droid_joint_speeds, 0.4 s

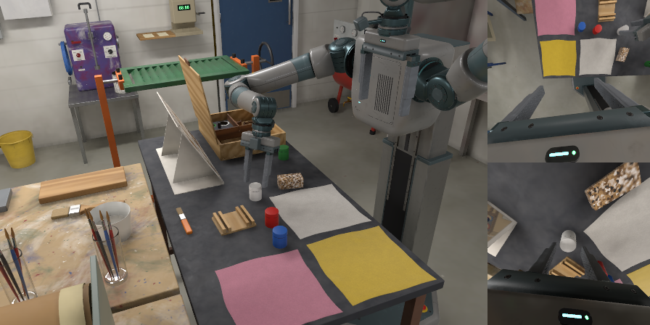R joints 68 35 -78 122 -118 90 53, 539 -97 72, 22 13 -97, -50 87 0, 63. L joints 170 46 -139 127 -41 82 -126, 370 274 440, 0 0 -100, 0 -100 0, 128. Torso joints 752. Base. Camera 1091 976 791, -38 -80 -47, -89 45 -4

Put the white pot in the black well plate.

[-0.07, 0.00, -0.04, -0.04, -0.09, -0.05, -0.02, 0.51, 0.00, 0.00, 0.00, 0.00, 0.00, 0.00, 0.00, 0.00, 0.000, 0.000, 0.000, 0.000]
